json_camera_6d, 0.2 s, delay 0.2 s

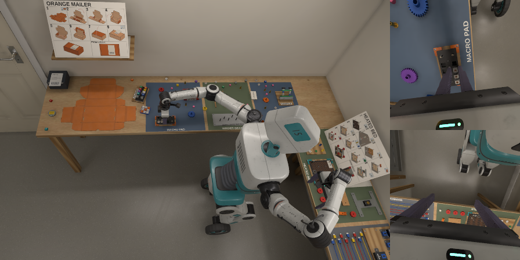R 631 340 1423, -10 50 86, -8 -86 50, 128. L -206 -63 1833, -10 51 86, 8 86 -50, 21. Base. Camera 2394, 10 -51 -86
{"right": {"position": [0.631, 0.340, 1.423], "rotation": [-0.992, 0.022, -0.125, -0.082, -0.863, 0.498], "gripper": 0.128}, "left": {"position": [-0.206, -0.063, 1.833], "rotation": [0.992, -0.019, 0.125, 0.080, 0.863, -0.499], "gripper": 0.021}, "base": [0.000, 0.000, 0.000]}

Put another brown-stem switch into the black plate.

{"right": {"position": [0.631, 0.340, 1.424], "rotation": [-0.992, 0.022, -0.125, -0.082, -0.863, 0.498], "gripper": 0.128}, "left": {"position": [-0.203, -0.073, 1.818], "rotation": [0.992, -0.020, 0.124, 0.080, 0.862, -0.501], "gripper": 0.025}, "base": [0.000, 0.000, 0.000]}
